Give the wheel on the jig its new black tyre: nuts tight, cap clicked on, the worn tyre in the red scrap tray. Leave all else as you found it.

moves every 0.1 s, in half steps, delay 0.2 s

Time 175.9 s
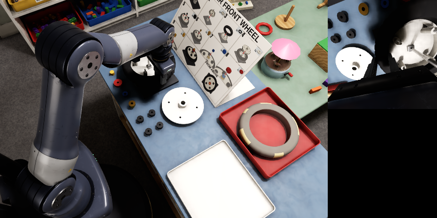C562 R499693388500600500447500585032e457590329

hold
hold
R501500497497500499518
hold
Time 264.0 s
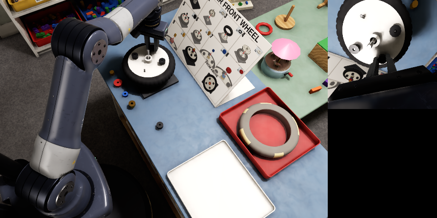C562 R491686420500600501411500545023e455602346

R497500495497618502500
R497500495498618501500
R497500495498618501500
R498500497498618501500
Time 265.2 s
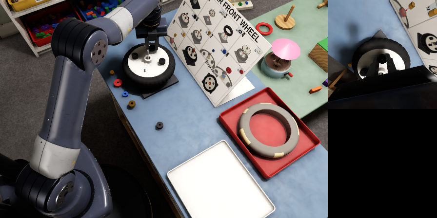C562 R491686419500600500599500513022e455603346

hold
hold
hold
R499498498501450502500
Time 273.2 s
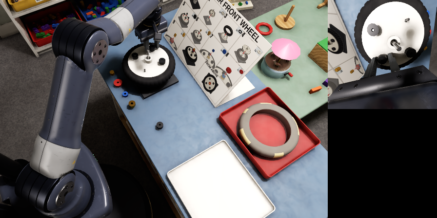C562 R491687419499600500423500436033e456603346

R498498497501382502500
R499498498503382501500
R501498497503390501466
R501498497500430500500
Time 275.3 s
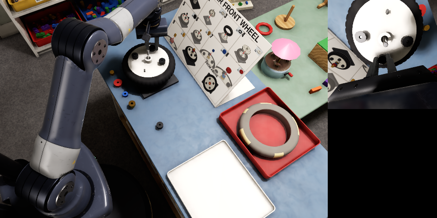C562 R491687420500600501401500486023e455603346

R498498497498608501500
R498496497498586501500
R498496497498566501500
R499496496498558501500
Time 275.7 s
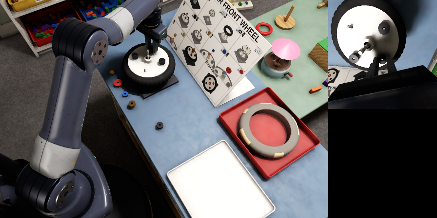C562 R491687420500600500429500570023e456603346

R499498496500554500500
R499496496499554498500
R498498497497554499500
R498498497498554501500
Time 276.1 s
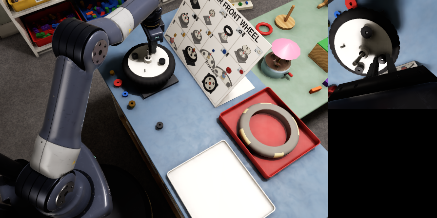C562 R491687419499600501468499595023e456603346

R498496497498554501500
R498496497498554501500
R498496497498554501500
R498496497498556501500
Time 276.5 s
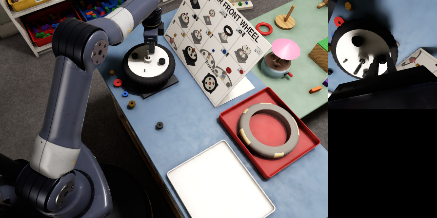C562 R491687419500600501508499600023e456603346

R498496497498552501500
R496496498498540501500
R499498498500492500500
hold
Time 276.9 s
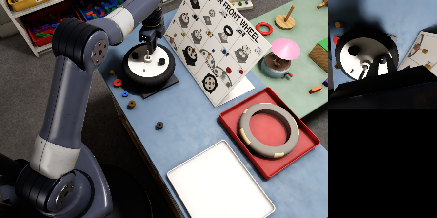C562 R491687419500600501542499591023e456603346

R501498497
hold
hold
R501498497500500500516
R501496497
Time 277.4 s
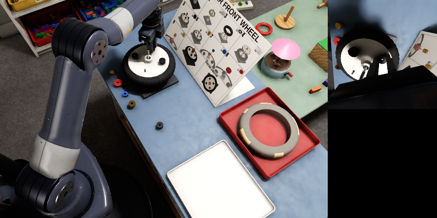C562 R491687419500600501543499590023e456603346

R501484497
R498468497500498500508
R498442494500496500500
R501420487500492500500
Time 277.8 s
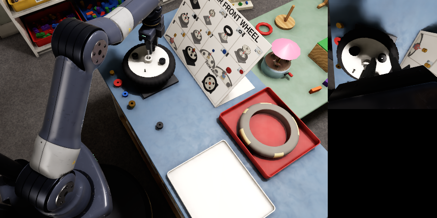C562 R491685419500600501543499590041e456602346

R504412466500482500500
R505426442500472500500
R507458416500466500500
R510494400500462500500
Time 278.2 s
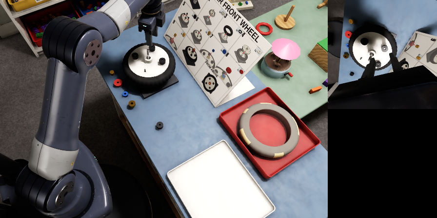C562 R492669415500600500533499594041e454597341

R510524392498462501500
R510542395500462500500
R509554398500460500500
R510556402500460500500
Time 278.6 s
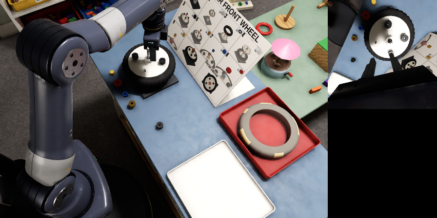C562 R494670394500600500506500600041e451586327

R509558405500462500500
R510560402500462500500
R509560405500462500500
R509560405499462498500
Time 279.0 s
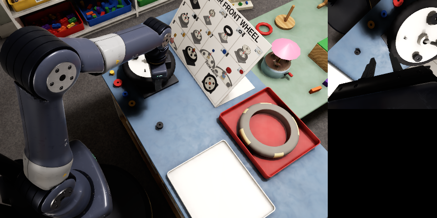C562 R496682373500600501477499597041e451581316

R509556408499468498500
R509548415500474500500
R507538438500486500500
R504530459
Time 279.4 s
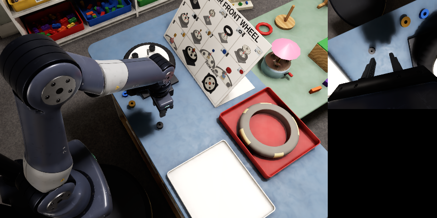C562 R498695353500600501453499588041e452579310

R501520483497498499500
R500514493
R499508498500500500500
hold
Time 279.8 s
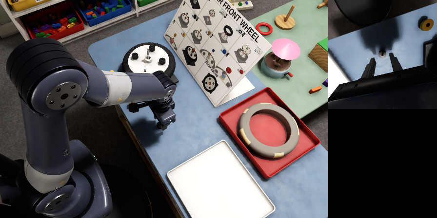C562 R499701346500600500448500586041e455580309

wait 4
R500498500
hold
R500500500
hold
hold
R499512498
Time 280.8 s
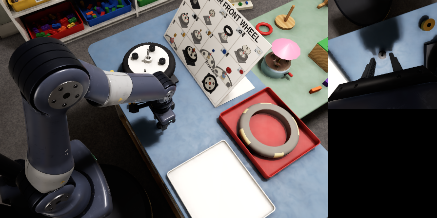C562 R499702346500600500449500586041e456580309

R496526498
R496528498
R499522498
R499512498
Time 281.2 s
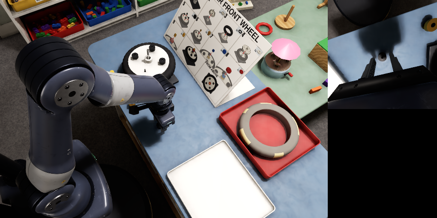C562 R499705346500600500449500586041e457581311

hold
hold
R501498497500502500460
hold
R499500498500500500500
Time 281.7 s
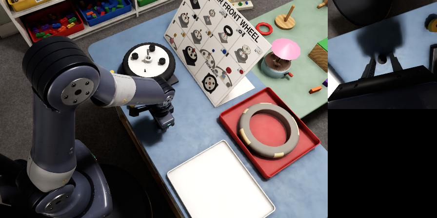C562 R499708346500600500449500586041e459583312

hold
hold
hold
hold
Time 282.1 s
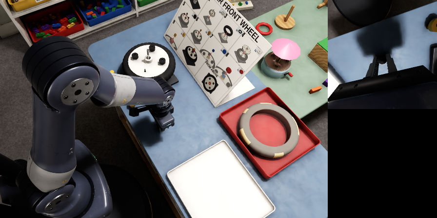C562 R499708346500600500449500586024e459582312

hold
R500486500
R499470503500494500500
R495456515500470500500
R492450527500444500500
R488452537500424500500
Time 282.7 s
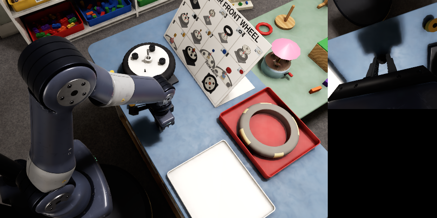C562 R499706346500600500449500586023e457581311

R488460539501414502500
R485464543501406502500
R486466545503408501500
R486466545502406499500
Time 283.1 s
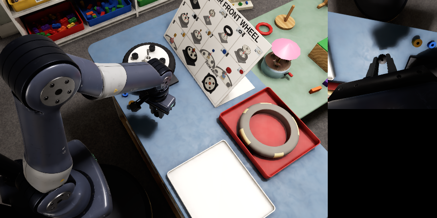C562 R496695354500600500412500547023e452579310

R486468545500406500500
R486470545500404500500
R486470545501404502500
R486470545501406502500
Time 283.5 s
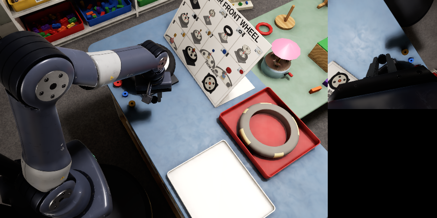C562 R493688364500600500402500480023e449579312

R485470546503406501500
R485470546503406501500
R486472548500406500500
R487474549500406500500
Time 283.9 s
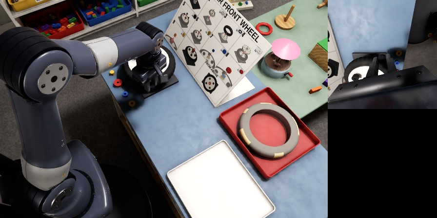C562 R491683372500600500432500426023e448580315

R485478550503408501500
R482482553503418501500
R483490550500436500500
R489500538500460500500
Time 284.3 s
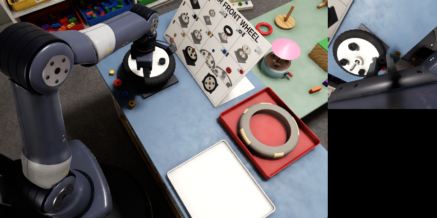C562 R488677383500600500496500400023e447581319

R494510521501484502500
R497510507
hold
hold
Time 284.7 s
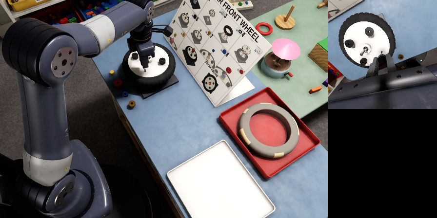C562 R484676393500600500537500407023e448584325

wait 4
R499498496
hold
R501498497
hold
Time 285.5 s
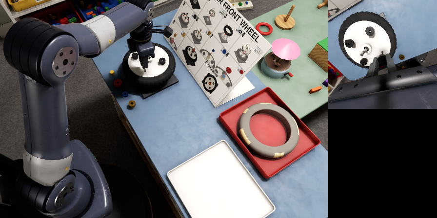C562 R484677394500600500537500407023e448584325

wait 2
R501504497
R503508498
R503510498
R502508499
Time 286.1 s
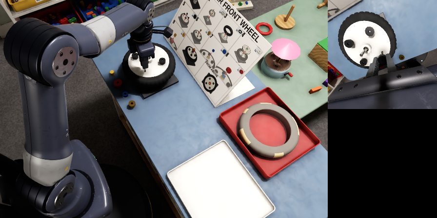C562 R484677393500600500536500407023e448584325

R499508498
R499510498
R501510497
R501508497
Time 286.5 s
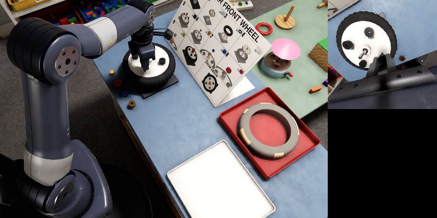C562 R485680394500600500536500407023e448585326

R501508497
R499510498
R499510498
R499510498
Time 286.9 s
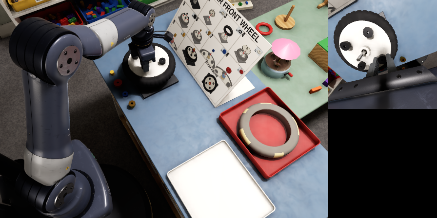C562 R485682393500600500537500407023e449585327

R501510497
R501510497
R501508497
R501508497
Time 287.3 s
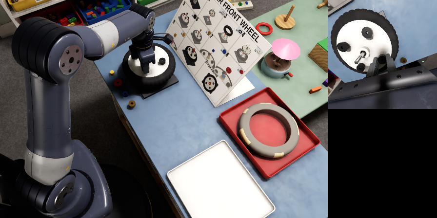C562 R485685394500600500537500407023e449586328

hold
R501500497501500497500
hold
hold
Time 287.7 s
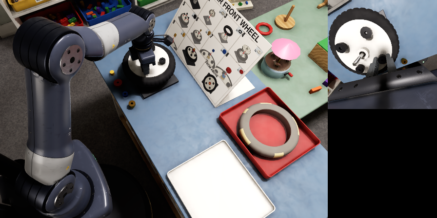C562 R485686393500600500537500407023e449586328

R501500497500548500500
R501500497500598500500
R501500497499618498500
R501500497497618499500
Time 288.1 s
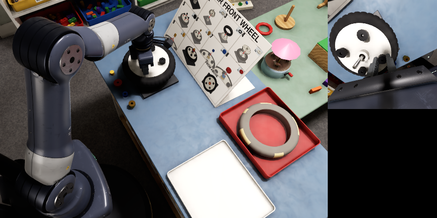C562 R485686394500600500524500403023e449586328

R501500497497620499500
R501500497497618499500
R501500497498618501500
R499500496498620501500
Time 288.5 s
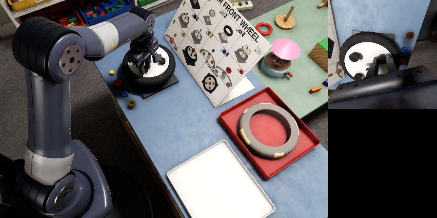C562 R485686394500600501440501420023e449586328

R499500496498620501500
R499500496498618501500
R499500496498620501500
R499500496498618501500
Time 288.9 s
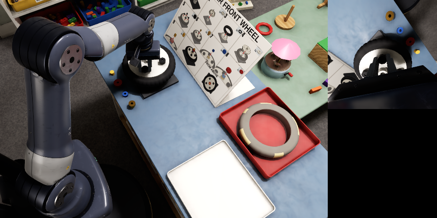C562 R485686394500600501400500495023e449586328

R498500497498620501500
R498500497498620501500
R498500497498618501500
R499500496498618501500
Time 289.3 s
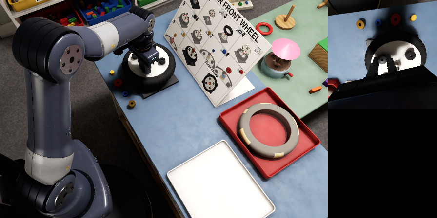C562 R485686394501600501443500582023e449586328

R501500497498618501500
R501500497498618501500
R499500498498618501500
R499500498500618500500
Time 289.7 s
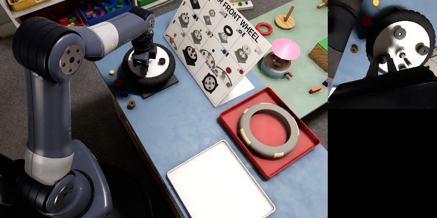C562 R485686394500600500528500596023e449586328

R499500498500618500500
R501500497498618501500
R501500497498618501500
R501500497498612501510
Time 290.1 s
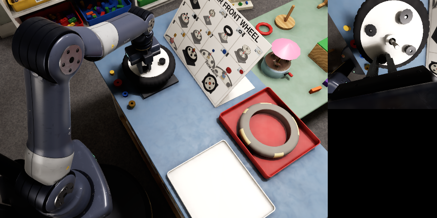C562 R485686393501600500592499540023e449586328

R499500498500568500500
R499500498500526500500
hold
R502498499500492500500
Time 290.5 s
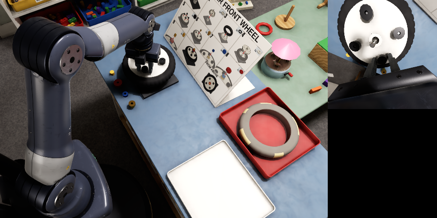C562 R485687393500600500597500477033e449586328

R502498499500450500500
R501498497500404500500
R499498498501384502500
R499498498501382502500
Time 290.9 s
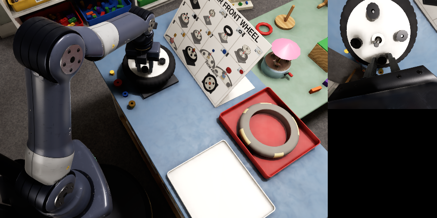C562 R485687394500600500600500501033e449586328

R501498497500380500500
R501498497500382500500
R499498498501380502500
R499500498501380502500
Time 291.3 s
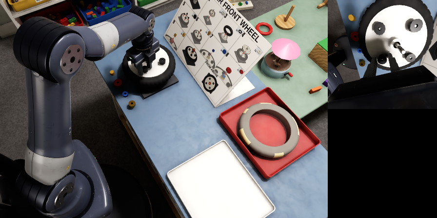C562 R485687394500600500563500578033e449586328

R501500497503382501500
R501498497502380499500
R501496497500380500500
R499498498500382500500
